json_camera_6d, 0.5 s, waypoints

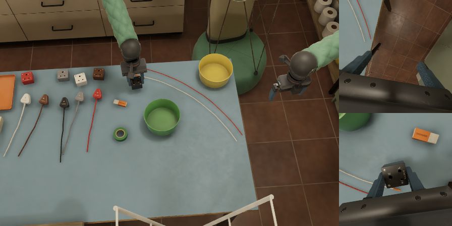R -155 -145 1675, 4 60 80, -98 18 -9, 49. L 454 -72 1410, 0 45 89, 98 -20 10, 110. Camera 1484, 0 -45 -89
{"right": {"position": [-0.155, -0.145, 1.675], "rotation": [0.199, 0.779, -0.594, -0.979, 0.182, -0.089], "gripper": 0.049}, "left": {"position": [0.454, -0.072, 1.410], "rotation": [-0.219, -0.870, 0.441, 0.976, -0.196, 0.098], "gripper": 0.110}}

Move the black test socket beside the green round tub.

{"right": {"position": [-0.001, -0.112, 1.651], "rotation": [0.687, 0.548, -0.477, -0.716, 0.625, -0.312], "gripper": 0.039}, "left": {"position": [0.454, -0.072, 1.410], "rotation": [-0.218, -0.870, 0.442, 0.976, -0.195, 0.098], "gripper": 0.110}}
